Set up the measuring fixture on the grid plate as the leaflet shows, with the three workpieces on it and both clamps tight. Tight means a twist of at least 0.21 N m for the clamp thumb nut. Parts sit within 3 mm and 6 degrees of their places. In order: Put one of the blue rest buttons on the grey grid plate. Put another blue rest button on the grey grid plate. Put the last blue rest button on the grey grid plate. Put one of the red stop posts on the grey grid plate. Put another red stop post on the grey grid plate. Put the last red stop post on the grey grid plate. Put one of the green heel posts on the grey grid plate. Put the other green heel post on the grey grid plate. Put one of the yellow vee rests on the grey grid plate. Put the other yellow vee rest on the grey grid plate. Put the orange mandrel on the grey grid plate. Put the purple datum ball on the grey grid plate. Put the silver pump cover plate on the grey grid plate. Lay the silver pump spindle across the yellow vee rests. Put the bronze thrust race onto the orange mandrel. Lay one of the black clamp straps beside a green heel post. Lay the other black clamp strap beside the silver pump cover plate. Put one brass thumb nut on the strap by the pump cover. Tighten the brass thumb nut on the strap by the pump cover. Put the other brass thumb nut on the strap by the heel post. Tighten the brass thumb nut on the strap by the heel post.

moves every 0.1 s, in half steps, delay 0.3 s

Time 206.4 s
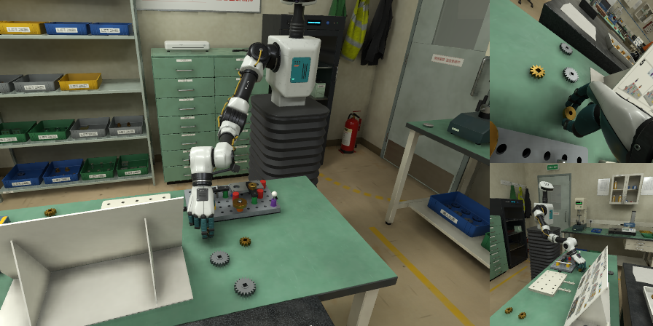C527 R473653438500600500508500400023t515526624i524564625m506565626r490540562l479539556e489599540

Rm500493497l500500498
R503486505500492500500t500512497r500501498l500501498
R503468509500478500500
R501452520500468502500t500513497i500495498r499501498l500501499
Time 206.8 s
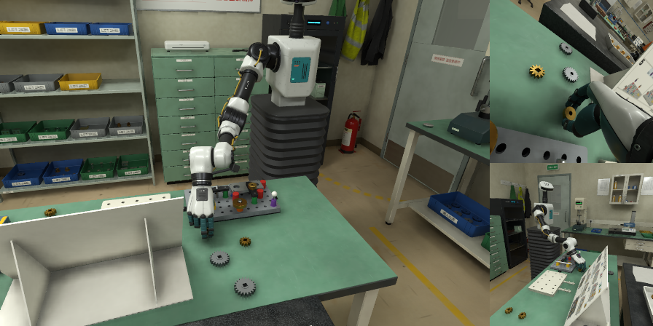C527 R473653438500600500508500400023t515526624i523564625m506565626r491540559l479539553e489599540

R503442537498464500500m500492497l500501499
R504444553500462500500t501514496i499494498r500501499
R505448563500462500500i499495499r500502499l500501499
R506454570500462500500
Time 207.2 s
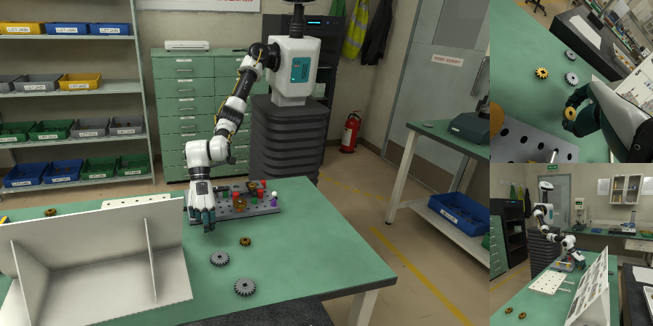C527 R474646442500600500527500404023t515526624i524563625m506564626r490541557l478541552e483599543

R507460572500462498500
R507466574502462498500
R509470576502462498500
R509472578502462498500
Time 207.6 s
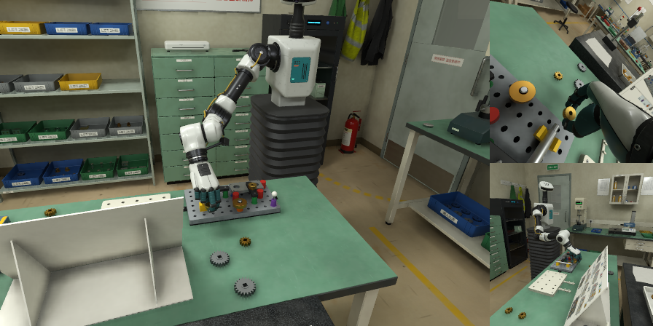C527 R475637455499600499551499414023t515526624i524564625m507565626r490543556l478542551e469600553

R507474578502462498500
R507480574502462500500
R506484566500464500500
R506490555500464498500
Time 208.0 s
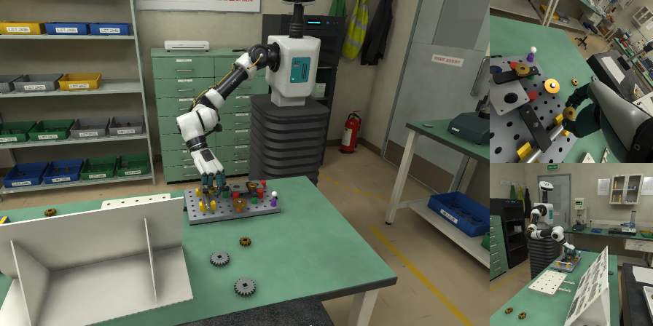C527 R476632472499600500575500433023t515526624i524564625m507565626r490543556l478542551e454593564

R506496543500462498500
R504504529502470498500
R502510514
R501510504502496500500
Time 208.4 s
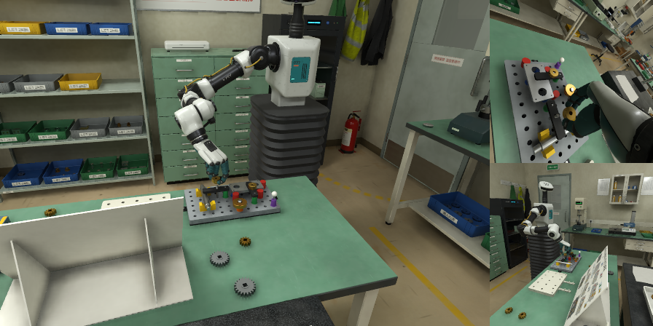C527 R477631482500600499589500455023t515526624i524564625m507565626r490543556l478542551e445583570

R502506502
hold
R500498502
hold
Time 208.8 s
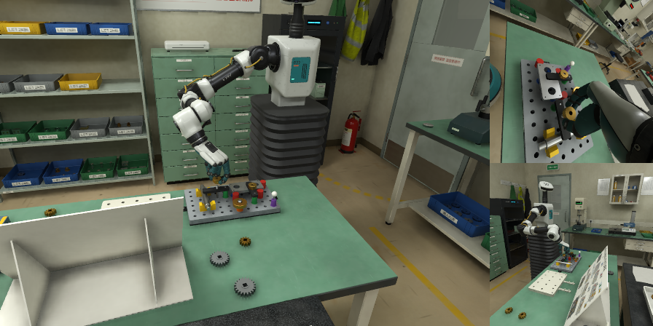C527 R477633483500600500591500458023t515526624i524564625m507565626r490543556l478542551e446585569

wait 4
R504496501
hold
hold
hold
R502498502498500500500
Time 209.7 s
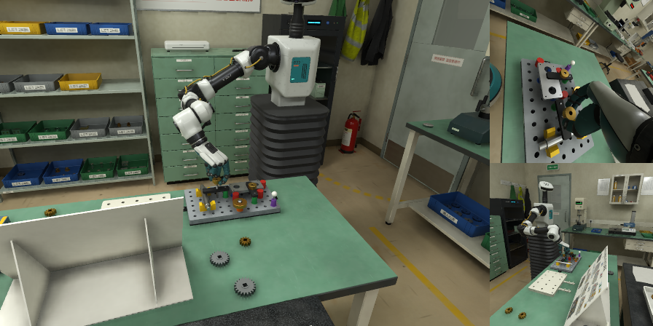C527 R477633482500600500591500458023t515526624i524564625m507565626r490543556l478542551e446585569

R502502502494500499500
R502504502494500499500
R502506502496500499500
R502506500
R502506502
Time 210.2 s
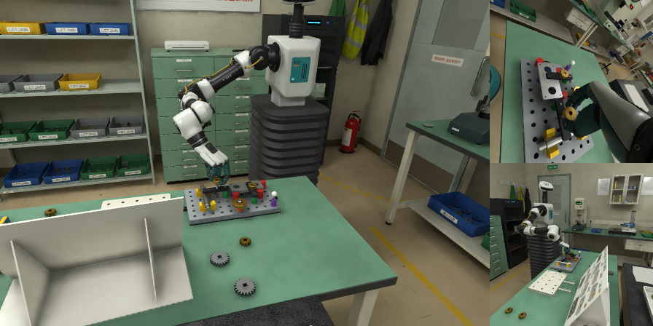C527 R477634482500600498591499458023t515526624i524564625m507565626r490543556l478542551e445584570

R502506502
R502506502
R502504500
hold
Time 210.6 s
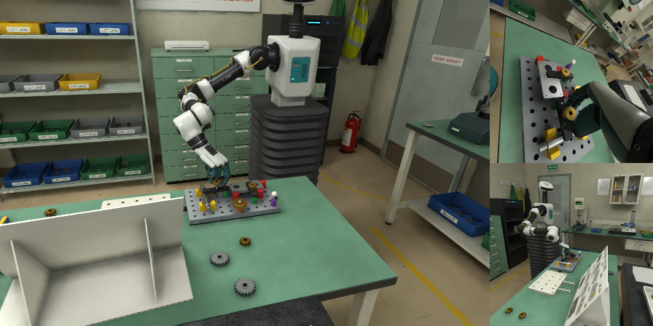C527 R478636482501600497591498458023t515526624i524564625m507565626r490543556l478542551e446585571

hold
R502498502t500510498i499496499m500493498
Rt500503499i500499499m500498499
Rt500499500i500501500m500501500
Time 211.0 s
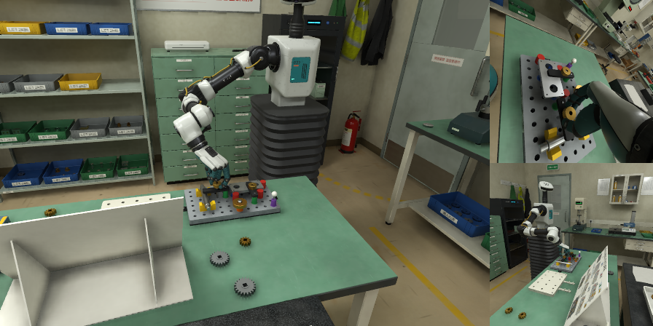C527 R477637482501600497591498458023t515526624i524564625m507565626r490543556l478542551e447586571

Rt500497500i500503500m500503500
Rt500496500i500505500m500505500
R502496502t500496500
Rt500499500i500504500m500504500r500498502l500499501
Rr500498506l501498505
Rr500500505l500499504
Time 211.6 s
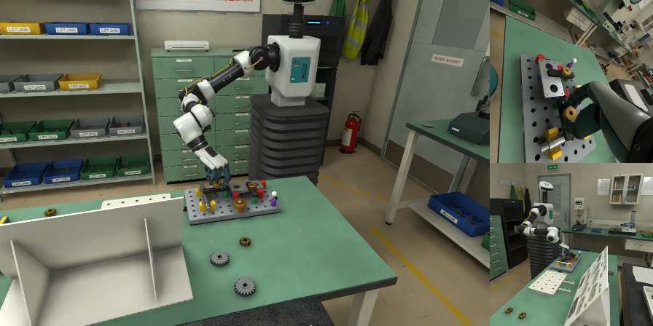C527 R477637482500600497591498458032t515522624i524569625m507570626r490543556l478542551e446586571

R502496500504500501500r500500503l501498503
R502496500506500501500r500500502l500499504
R502496498r500500502
R504496501r500500502
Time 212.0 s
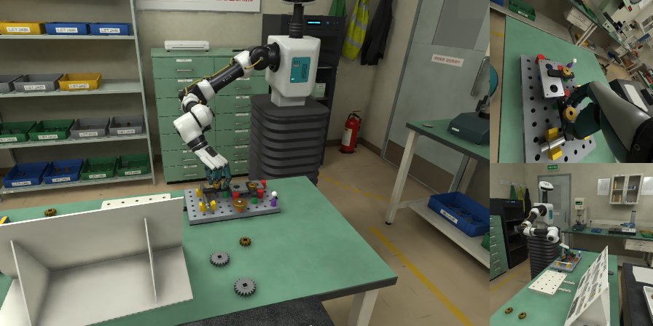C527 R477637482500600498591499458034t515522624i524571625m507572626r490541561l478540555e447587570

R522496513r500500502l501500502
R536496528r500500502
R509496538
R473496534m500499499r500499501
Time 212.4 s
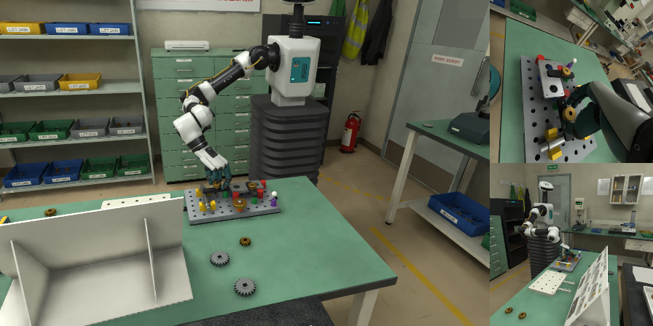C527 R480637484500600500591500458036t515521624i524571625m507572626r490541564l479539559e448588570

R457496502r500499501
R463496464
R471498439m499498500
R475500436m498492498
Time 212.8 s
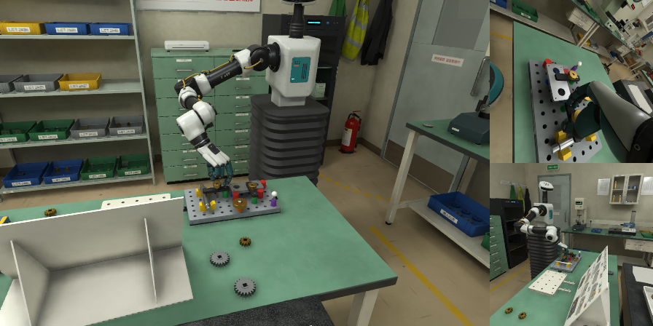C527 R476637488500600500591500458035t515522624i524571625m507573626r490540566l479539560e441579574

R505500450m498493498
R544498478i498493499m500499500
R560494529i500499500
R548494574
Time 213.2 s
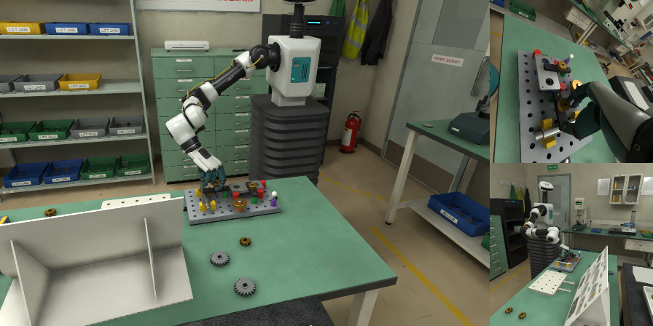C527 R473637477501600500591499458034t515522624i524572625m506571625r490540566l479539560e453591564

R508496582
R477496559t508507500
R461496504
R465498460t501501500
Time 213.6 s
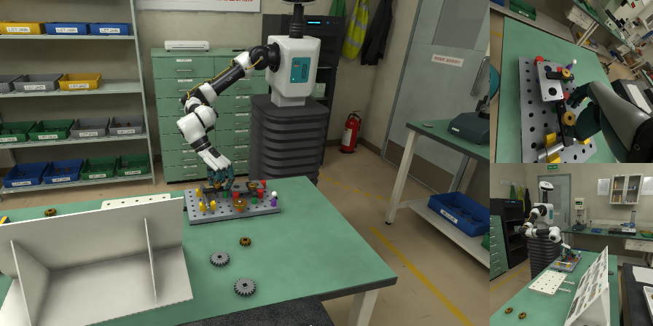C527 R480637487500600499591500458035t514521624i524571625m507571625r490540566l479539560e445585573

R471498437
R473500435m498493498
R505500452m499494498
R543498480i498493499m500499500
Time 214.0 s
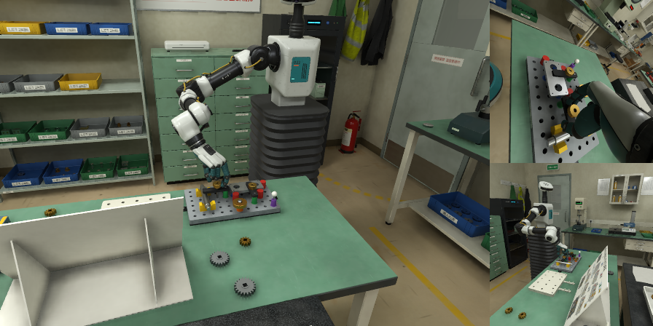C527 R474637482501600499591499459038t516523624i525576626m507575626r490540566l479539560e447586569

R560494529i499498500
R550494574
R508496582t502501500i500501500
R477496559t508507500
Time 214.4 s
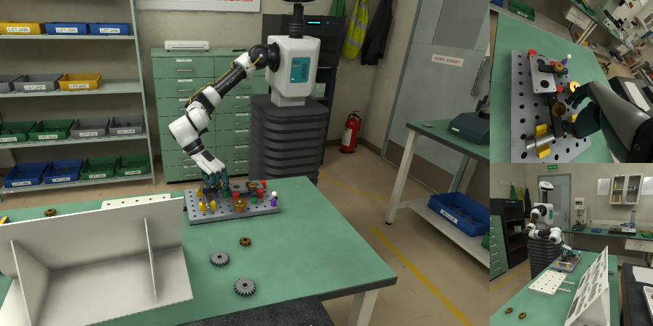C527 R479637477500600499591500458034t513521624i523570625m506571625r490540566l479539560e453592565

R459496504t502503500
R464498460
R471498435t499500500
R473500435
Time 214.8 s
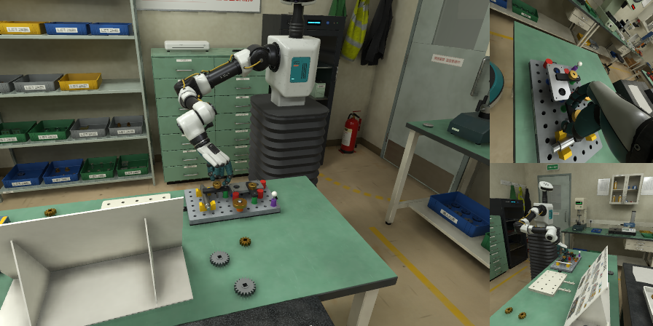C527 R476637488500600499591500458035t516522624i523571625m507573626r490540566l479539560e441578574

R505500452i499495500m499494499
R543498480i499494500m500499500
R562494530i500498500
R550494574m500501500
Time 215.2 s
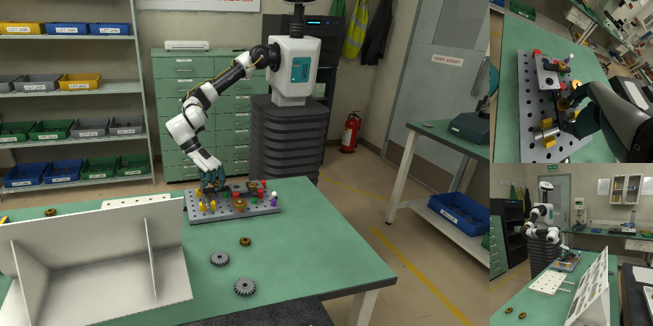C527 R473637476501600500591499458034t515523624i524572625m506571625r490540566l479539560e453591564

R508496582i500501500
R477496557t509507500
R459496504t503503500
R465498460
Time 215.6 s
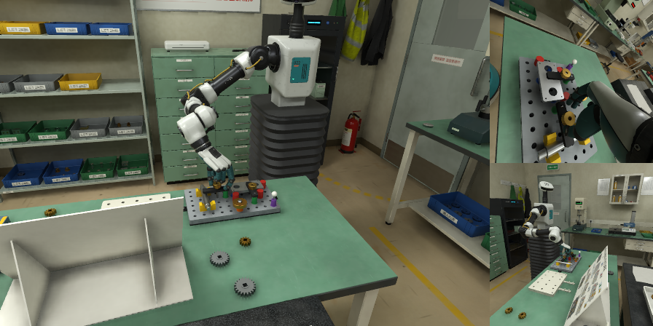C527 R481637486500600499591500458036t513520624i523571626m506571625r490540566l479539560e445585573

R469498437
R475500436t499500500m498492499
R507500453i499494499m499494499
R543498480i499493499m500499500
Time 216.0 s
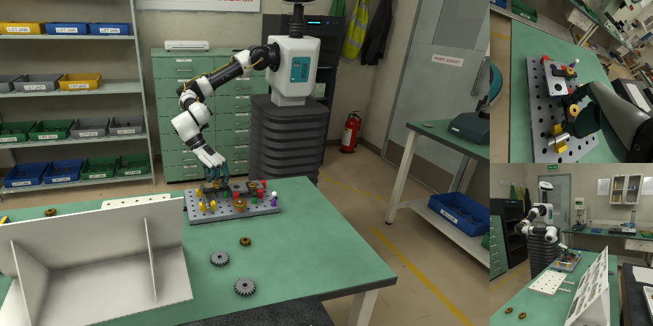C527 R473637480501600499591499458038t516523624i525578626m507573626r490540566l479539560e447586569

R558494531i500499500
R550494574
R510496582m500501500
R477496559t509507500
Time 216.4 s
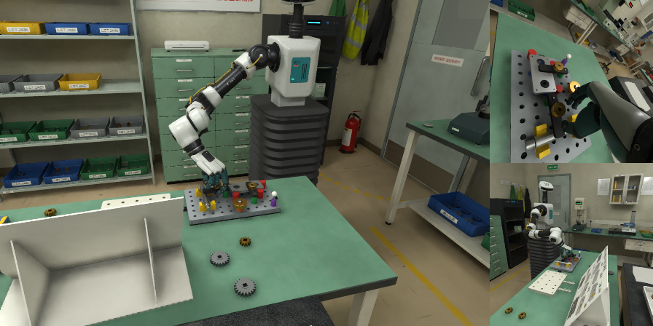C527 R479637479499600499591500458036t509519624i523571625m506571626r490540566l479539560e453593565

R459496504t503503500
R464498460
R471498437
R473500435m499492498
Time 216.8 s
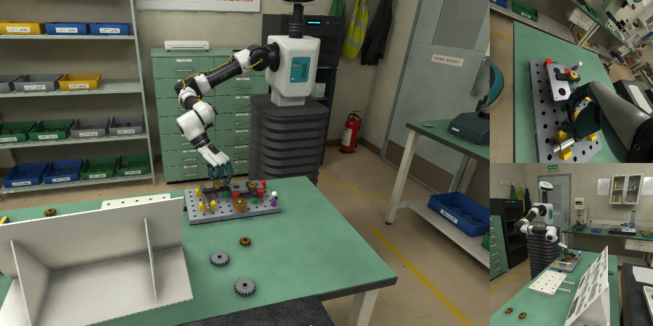C527 R476637487501600499591499458036t516522625i524571626m507576626r490540566l479539560e441579574

R505500452
R543498480i499493499m500499500
R560494531i500498500
R552494571
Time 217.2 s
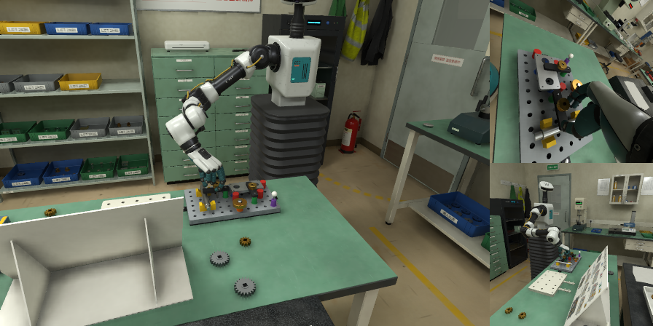C527 R473638476501600500591499458034t516522625i524572626m506571625r490540566l479539560e453591564

R535494566i500501500
R523496534t508508500
R507496507
Rt500501500
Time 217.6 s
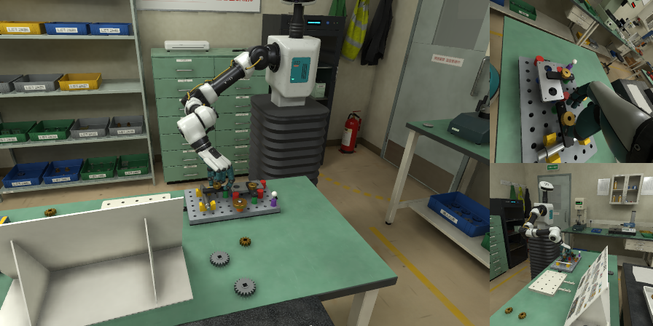C527 R482637485500600499591500458037t513519625i524571626m506571625r490540566l479539560e447588571

hold
R489498508
R466498525
R453498515
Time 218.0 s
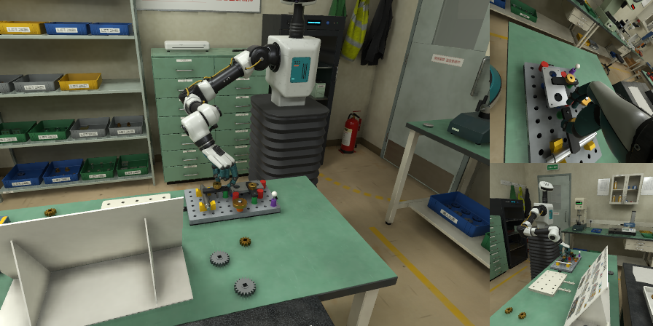C527 R483637485500600500591500458033t515523625i524571625m506571625r490540566l479539560e446587572

R458496482
R469496449
R469498435
R488500444m499491498
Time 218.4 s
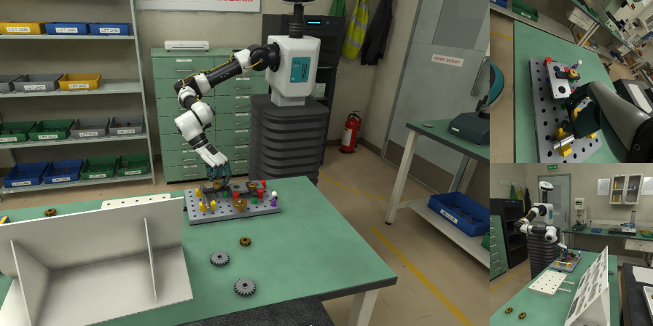C527 R475637486501600499591499459037t515523625i524571625m508579627r490540566l479539560e443581573

R526500461i498492499
R556496504m500500499
R560492556i500499500m500501500
R528494581i500501500
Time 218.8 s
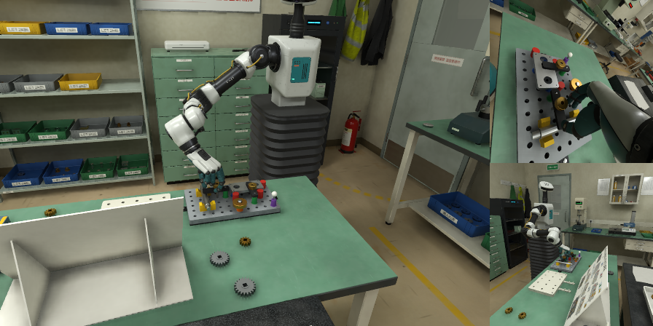C527 R476638475501600500591499458033t515523625i523571625m506570625r490540566l479539560e454592563

R493498576
R465496531t505506499
R461496480t501501499
R468498445
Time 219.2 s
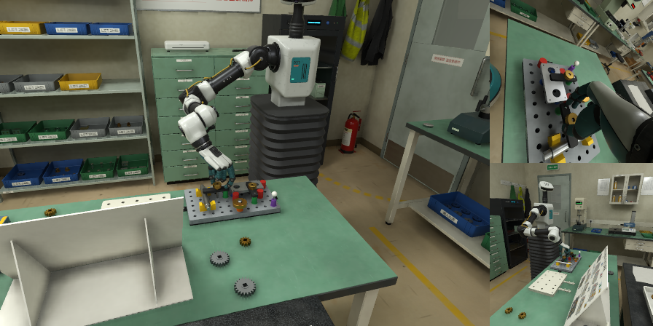C527 R480638488500600499591500458035t514521625i523571625m506571625r490540566l479539560e443582574

R468500432
R488500444m498492499
R526498463i499493499
R556496504m500500499
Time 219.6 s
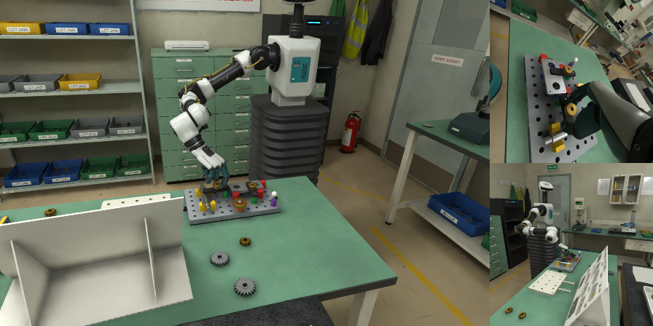C527 R473637480501600499591499459038t515522624i525578626m507573626r490540566l479539560e449588567

R558494555i500499500m501501500
R528496581
R491496575
R465496531t505506500
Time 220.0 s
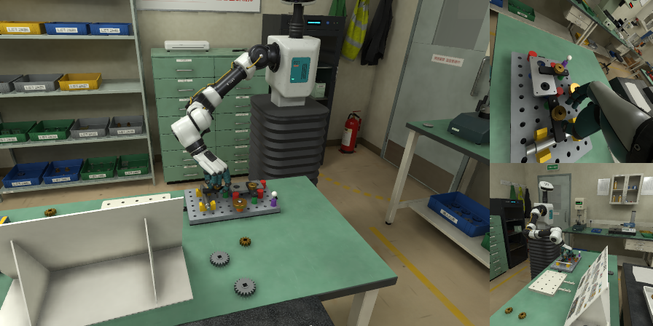C527 R479638479499600499591500458037t509518624i524571625m506571625r490540566l479539560e452592567

R461496480t501502500
R470498447
R468500432m498495499
R486500443m498492498
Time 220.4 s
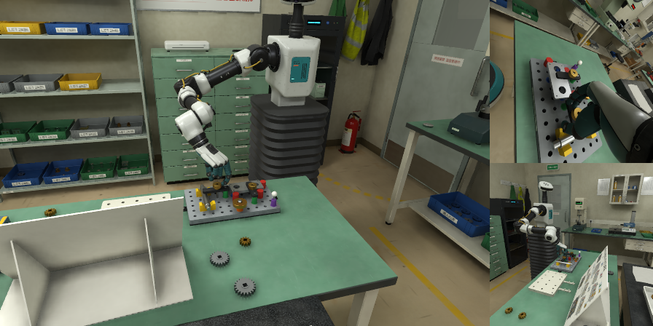C527 R476637487500600499591499458036t516522624i524571625m508576626r490540566l479539560e443581573

R526500463m499497499
R554496504m501500500
R558494555m500501500
R528494581
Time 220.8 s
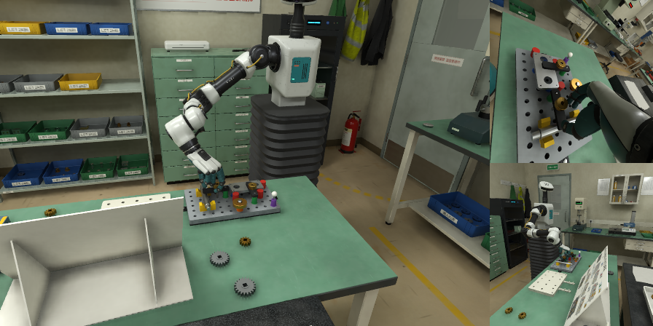C527 R474638476501600500591499458033t515522624i524571625m506570625r490540566l479539560e454592563

R493496576
R465496531t505506500
R459496480t501501500
R468498447
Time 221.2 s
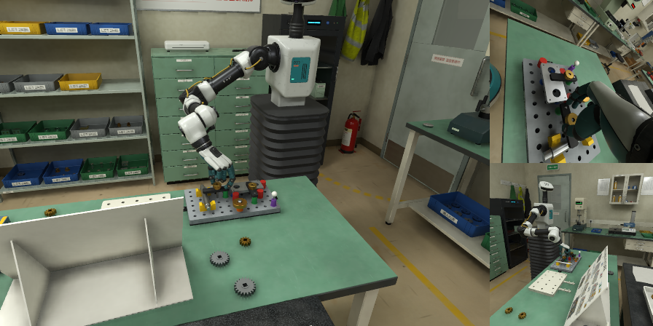C527 R480638488500600499591500458035t514521624i524571625m506571625r490540566l479539560e443582574

R468498430
R489500442m499491499
R526498463i498493499m500497500
R554496506m501500500
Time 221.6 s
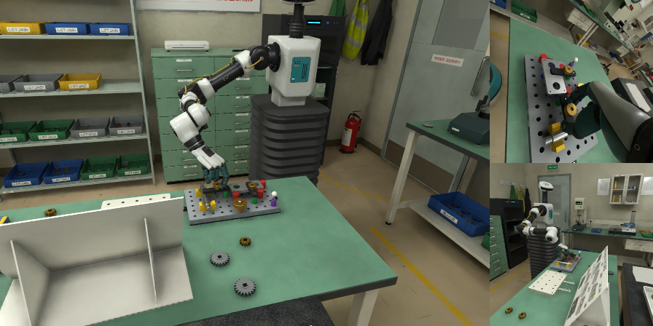C527 R473637479501600499591499458037t515522624i525576626m506572625r490540566l479539560e449588567

R558494555m500501500
R532494572m500501500
R503496547
R481496507t506508500
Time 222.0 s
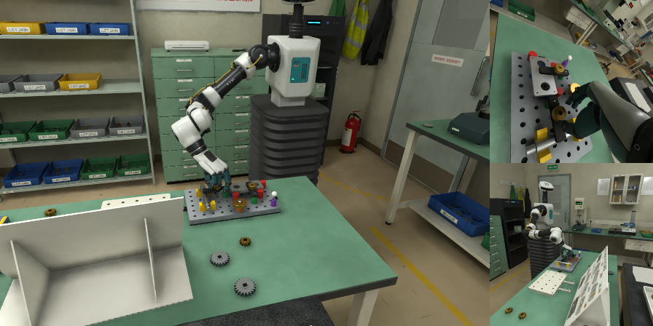C527 R480638482499600499591500458041t508515624i523571625m506571625r490540566l479539560e451592567

R477498478t501502500
R485498476
Ri500501500
hold
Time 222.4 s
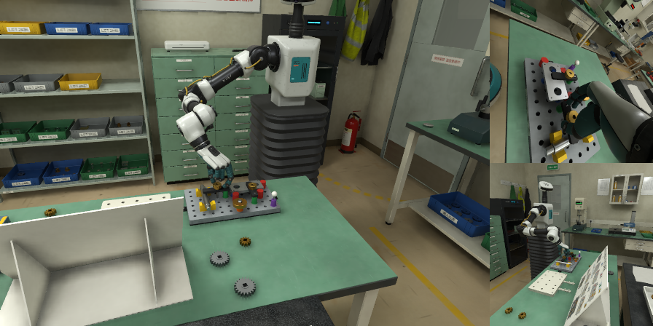C527 R478637483500600499591499458033t516523624i523571625m506571625r490540566l479539560e447587570

hold
hold
hold
R502500500t500504500i500496500m500495500
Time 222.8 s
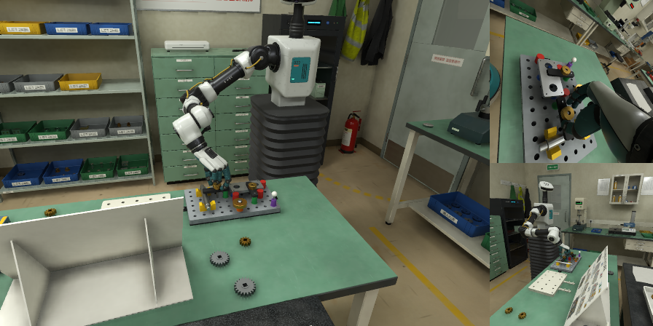C527 R477638482500600500591500458034t515522624i523572625m506571625r490540566l479539560e448588569

R502502500
Rt500504500i500496500m500495500
Rt500499500i500496500m500495500
R502496502i500496500m500495500
Ri500496500m500499500
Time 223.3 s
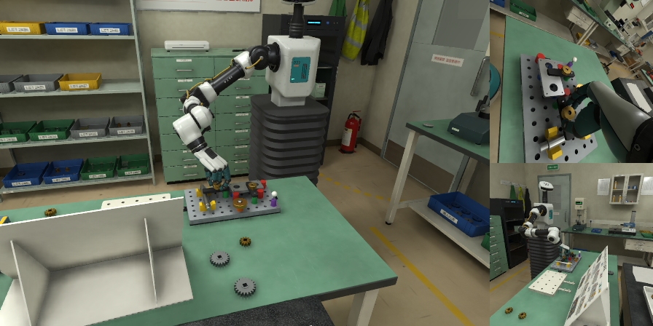C527 R477638482500600500591500458028t515525624i523568625m506567625r490540566l479539560e449589569

Rt501514497i499495499m500494497r500500499l500500499
Rt502529491i498488496m499487494r500500497l500500497
Rt503530489i498487495m499486493l501500497
Rt503526491m500488494r500500497
Rt503528490i498485495m500485494r500500497l501501497
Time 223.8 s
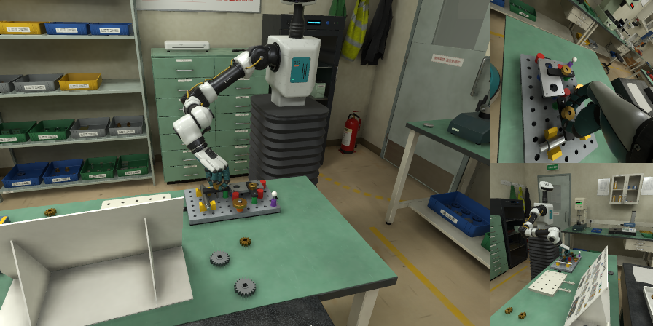C527 R477638482500600500591500458022t515527624i523565625m506563625r490540565l479539559e449589569

R502496500500508500500t504533487i498483494m500483492r500500497
R502496502500524500500t503526491i498486496m499486495r500500497l500500498
R502496502500538500500i498487496r500500497l500500498
R502496502500542500500t504530489i498485495m499484493l500500498
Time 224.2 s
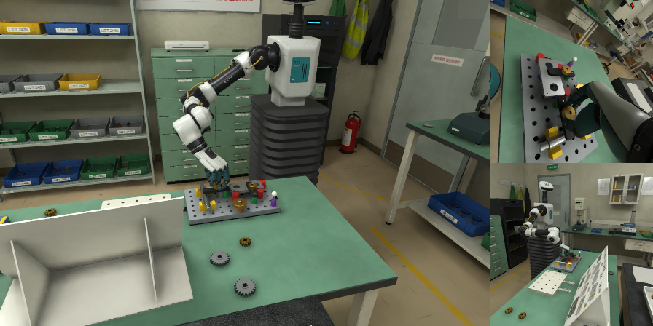C527 R477638482500600500589500455021t515528624i524564625m507563625r490540560l479540555e448589569

R502496500500542500500t506534486i498483494m500482491r500501498l500501498
R502496500500542500500t508537484i497482493m499480490
R502496502500542500500l500501499
R502496502500542502500t510537484r499501499l500501499
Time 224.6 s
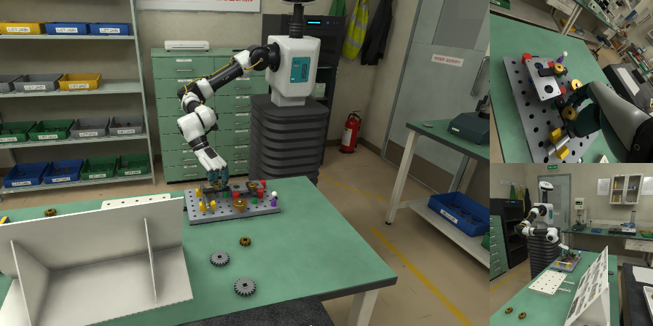C527 R477638482500600500573500431021t511528624i524563625m508564625r491540558l479540552e444584575

R502496500500542500500
R502496500500544500500
R502496500500544500500t512537483i497482493m501482491r500502499l500501500
R504496503500542500500
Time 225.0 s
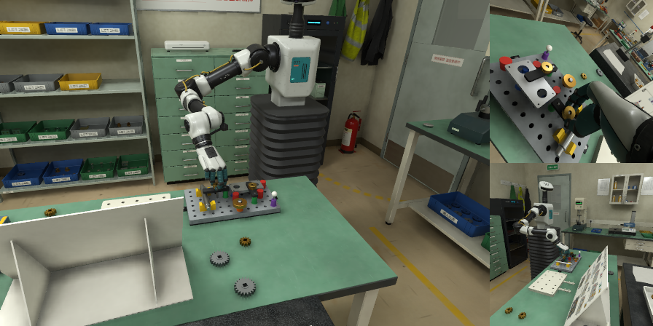C527 R477638482500600500550500413019t510528624i524563625m504562625r490541557l478541551e441582578

R504496503500542500500t514536484
R504496503500542500500
R504496503500544500500
R506496503500544500500t516537483
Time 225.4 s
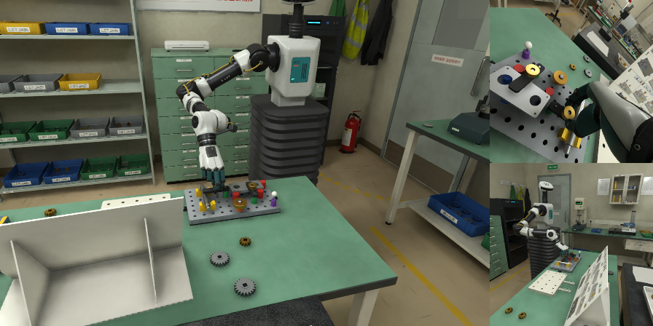C527 R477638482500600500523500403019t509529623i525563625m508563625r490543556l478542551e443586581

R506496503500538500500
R506496503502526500500t518537483i496482493
R504496503502518500500
R504496503502516500500t520537483m497480490
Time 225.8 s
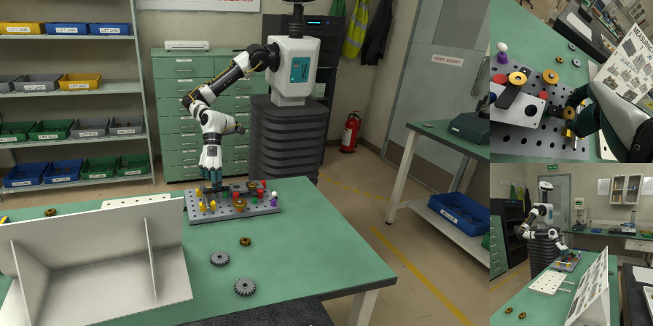C527 R477638482500600499498499400019t508529623i525563625m508563625r490543556l478542551e449597583

R502496500500496500500
Rt521537482i496481492
hold
Rt520538481m499483491
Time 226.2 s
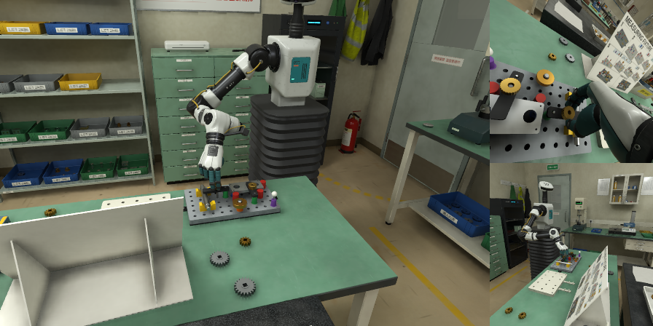C527 R477638482500600500491500400019t508529623i525563625m506562625r490543556l478542551e452600582

hold
R506496501t512522493i497489496m500491496
R506494501t500502500i499498500m501501501
Rt499497500i500501500m501504501
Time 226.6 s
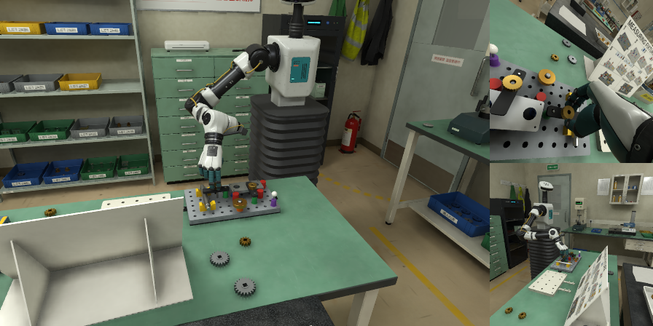C527 R476638482500600500495500400017t511529623i525564625m504559624r490543556l478542551e450598583

R506494501t500496500i500503500m501505501
R506494501t502491500i500508500m501511500r500499502l500499501
R504494501t504485500i499515500m501518500r500498504l500498503
R502486500t504489500i499510500m501514500r500497505l501498506
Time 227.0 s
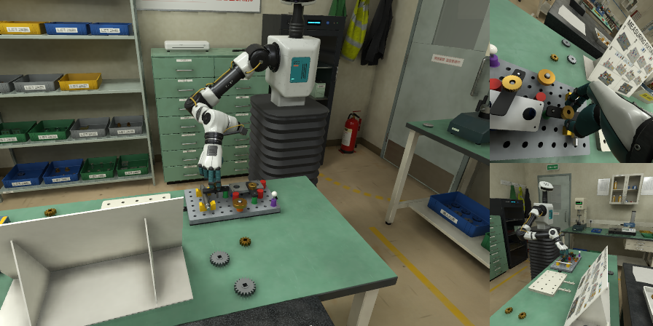C527 R477638482500600499494499400025t509525624i526566625m505564625r490543556l478542551e450598582

R502468500t503495500i499505500m501506500r500499506l500499504
R505450495t502500501i499501500l500500503
R513436480r500501503
R518432458r500500502l501500502
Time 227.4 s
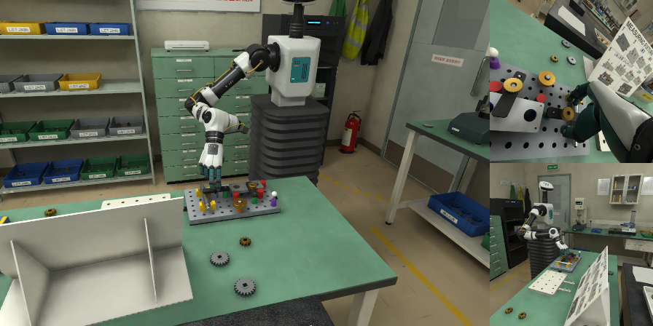C527 R477634482500600499494499400052t514513624i525579625m506580625r490540563l478540556e449596582

R518438434t500501500r500500502
R505450424
R471464437l500499501
R439474461
